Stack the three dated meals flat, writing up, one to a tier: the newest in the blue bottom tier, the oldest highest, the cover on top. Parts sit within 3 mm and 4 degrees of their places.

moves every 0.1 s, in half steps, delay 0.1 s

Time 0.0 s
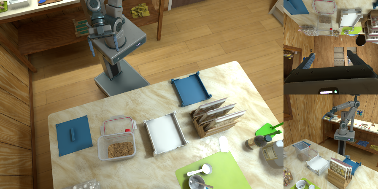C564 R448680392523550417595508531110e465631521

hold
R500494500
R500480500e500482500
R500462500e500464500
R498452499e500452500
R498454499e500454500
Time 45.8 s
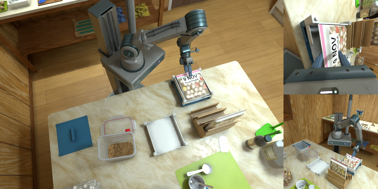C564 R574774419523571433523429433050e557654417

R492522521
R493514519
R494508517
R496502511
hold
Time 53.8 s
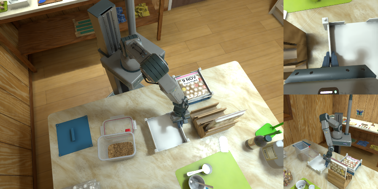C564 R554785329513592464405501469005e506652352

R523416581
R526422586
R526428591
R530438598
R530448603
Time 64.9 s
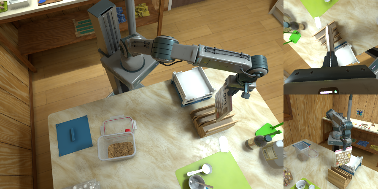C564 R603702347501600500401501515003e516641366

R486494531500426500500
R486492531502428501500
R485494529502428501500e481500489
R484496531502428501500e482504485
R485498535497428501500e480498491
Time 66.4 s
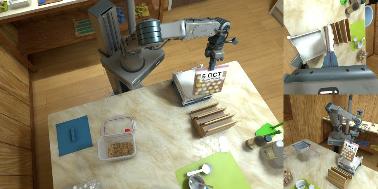C564 R586705388511592463514461409003e501627376

R467530596453486493500
R474522578462490492500
R480514554472492494500
R488504527484496496500
R495500509
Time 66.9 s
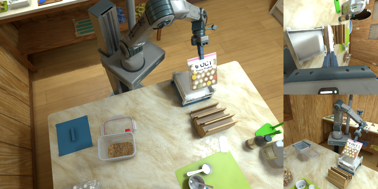C564 R578712409522573436523432430003e512620396

hold
R499496497496500499500
hold
R498512499
R494544498
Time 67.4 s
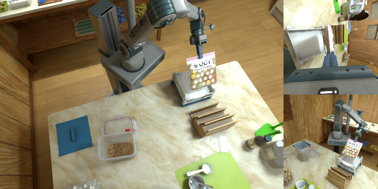C564 R577713410522572435523431432003e513621397

R492574497e562540487
R497590497e579554482
R499588497
R500574496
R500552496
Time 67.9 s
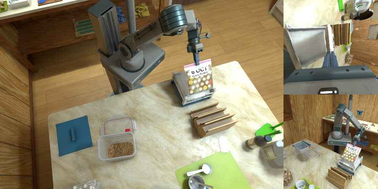C564 R577731409523572434523431432003e527630393

R500534494
R502520494
R501512496
R499508497496500499540
R499504497497500501540
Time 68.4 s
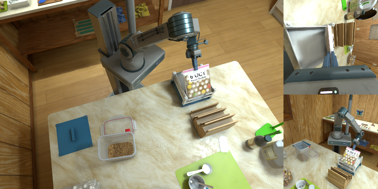C564 R577741408523572434523430432003e534636392

R499502497497500501540
R501500498500500500511
R500500500500500500500
hold
R497510509
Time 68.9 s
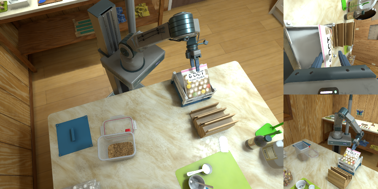C564 R577742408523571433523430433050e535637393

R490530526
R486548538e550544514
R488558538
R488562532
R492564527
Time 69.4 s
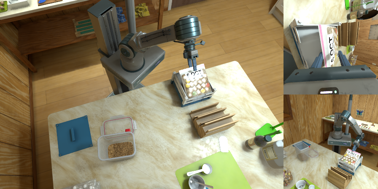C564 R575748413522571433523429433050e544644396

R494558523
R493548519
R493536519e527538512
R492526521
R492518521
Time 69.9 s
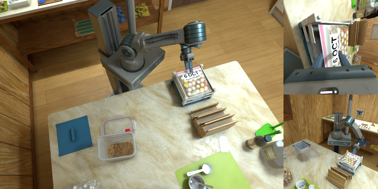C564 R573764420522571433523429433051e555656401

R493510519
R494504515
hold
hold
hold
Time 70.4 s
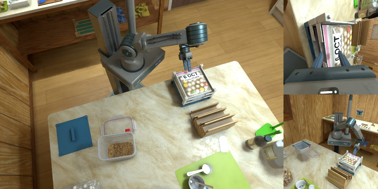C564 R572766424522571433523429433050e558660404

R494494515
R490484528
R487460536
R490438528e478456509
R494418517e463442497
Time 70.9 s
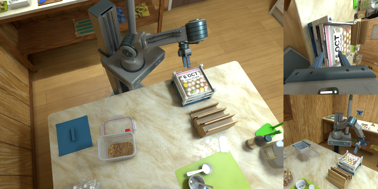C564 R570761429522571433523429433050e557657407

R497414509e454436492
R499424504e454442492
R499442502e464456493
R501468498
hold
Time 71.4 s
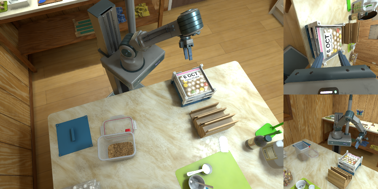C564 R569743431523571433523430433050e547643405

hold
hold
Re494492511
Re483474528
Re475462544
Re471460549
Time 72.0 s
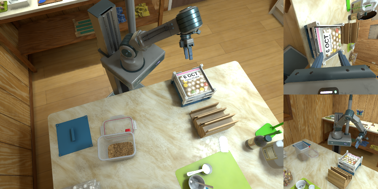C564 R569743431522571433523429433050e545640408

R498498499501500498496e470462547
R497480480503504499500e455456518
R496458454505508498500
R494436425510514497500
R488424410511518498500
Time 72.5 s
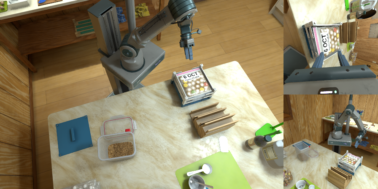C564 R569739427521571433521430432046e534629414

R482418404511518498500
R478420403510518497500
R470424402510518495500
R462430401510520495500
R452438399510518495500
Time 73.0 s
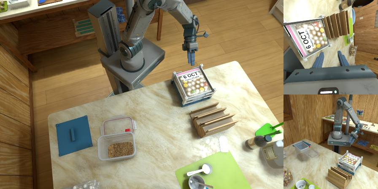C564 R565720403514577438507437423046e500612414

R444444398508518496500
R437452400508518496500
R430458402508518495500
R423464403509518493500
R417470408508518495500
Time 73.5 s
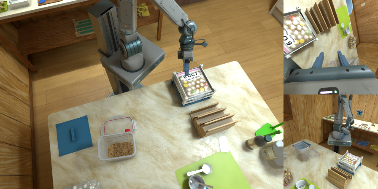C564 R553707380508581442493443418046e478609437

R411478412508518495500
R407486412508518495500
R401492417509518493500
R397496420509518493500
R395500425507518494500
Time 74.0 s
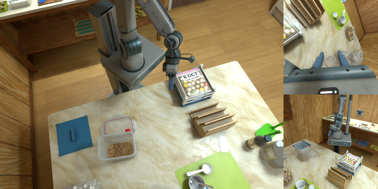C564 R531701357504585448477450416046e473610441

R395506427507518494500
R393512433507518494500
R389516436507518492500
R387518441507518492500
R387522443505518491500
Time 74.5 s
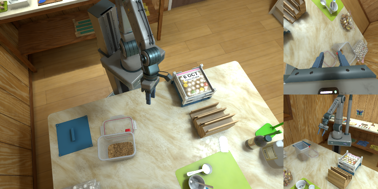C564 R502703336502589454459459418046e472609436

R387526448505518491500
R386528451505518491500
R384532457505518491500
R383534459505518493500
R383538463505518491500
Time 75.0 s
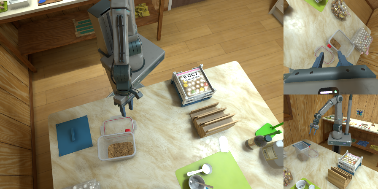C564 R473709323503591459443468424046e474608421

R384542468503518491500e497512416
R384544474503518491500
R382546480503518491500
R385548483503518491500
R385552488503518491500
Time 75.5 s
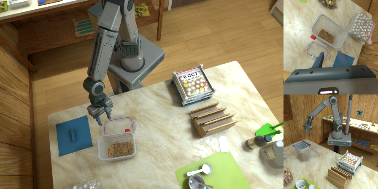C564 R443720315504593462429476433046e472612400

R385552494502518490500
R385554500502518490500
R387558507502518490500
R387560512502518490500
R389562519502518490500
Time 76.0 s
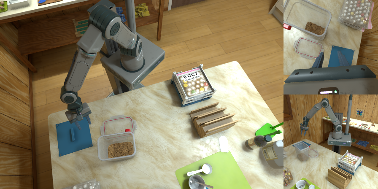C564 R414734314507593464418485445046e458622381

R393562524502516490500
R398564535501516492500
R399566542501518492500
R405566550500518489500
R410566552500518489500
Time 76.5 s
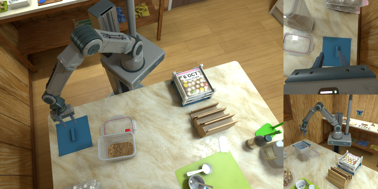C564 R386750321510593464410493458046e437635372

R425556547499516491500
R444542537500512494500
R467522520
R488508508
R499500502500502500500
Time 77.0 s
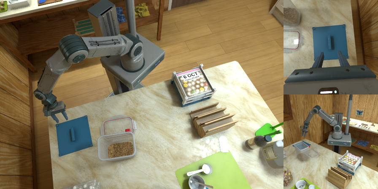C564 R369763331513592463405500469046e421647373

hold
R500500500
R502510494e502508490
R509532482e499522480
R516558469
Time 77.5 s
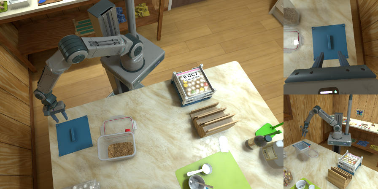C564 R369763331512592462405500470046e421647372

R521578461
R522586459
R520586458
R516580463499500502500
R514572469
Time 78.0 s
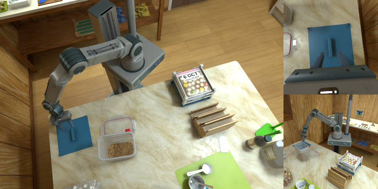C564 R374782322513592463405501470046e418660365

R509560476
R504544482
R504526489
R502510494
hold
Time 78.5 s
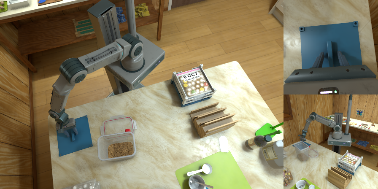C564 R376796316512592462405500470046e415670361

hold
R499500502500500500460
R500500500500500500460
R500500500500500500460
hold
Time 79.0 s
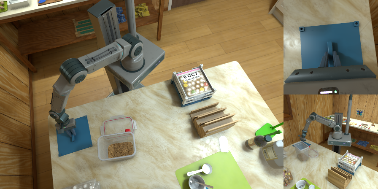C564 R376796316512592462405500470016e415670361

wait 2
R503466503500498500500
R505430508500494500500e525446507
R512394519500486500500e534422517
R522384534500478500500e537414526
R526378539500472500500
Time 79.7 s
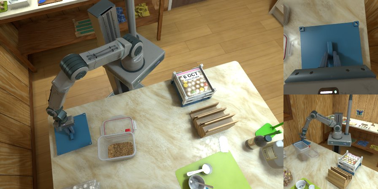C564 R377785318513592463406500465016e419661363

R532378541501470498500
R539380540501472498500
R543384539501472498500
R553386535500472500500
R563390532500472500500
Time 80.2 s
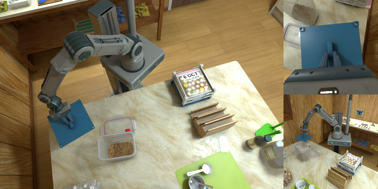C564 R386755328522592467417500444016e430639373

R577398528500472500500
R587406526501470498500
R599416521501472498500
R607428516501472498500
R617444511500472500500
